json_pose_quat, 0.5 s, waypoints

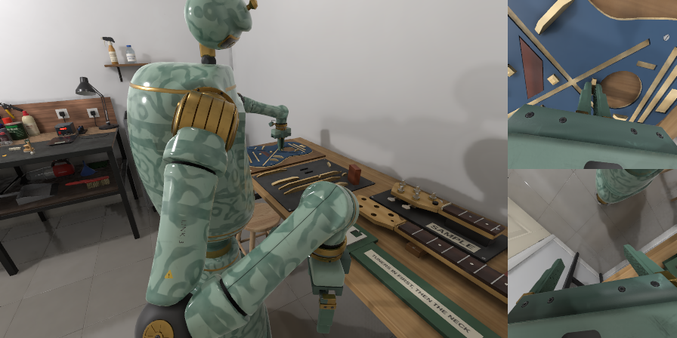R 241 -361 86, -1 1 -100, 18 98 1, 110. L 373 639 27, 0 0 -100, 94 33 0, 6. Base. Camera 101 -662 511, 7 90 -42, 99 -10 -4
{"right": {"position": [0.241, -0.361, 0.086], "rotation": [0.003, -0.089, -0.996, -0.003], "gripper": 0.110}, "left": {"position": [0.373, 0.639, 0.027], "rotation": [0.000, 0.577, 0.817, 0.000], "gripper": 0.006}, "base": [0.000, 0.000, 0.000]}

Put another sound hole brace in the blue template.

{"right": {"position": [0.242, -0.361, 0.086]}, "left": {"position": [0.374, 0.639, 0.027], "rotation": [0.000, 0.577, 0.817, -0.002], "gripper": 0.021}}
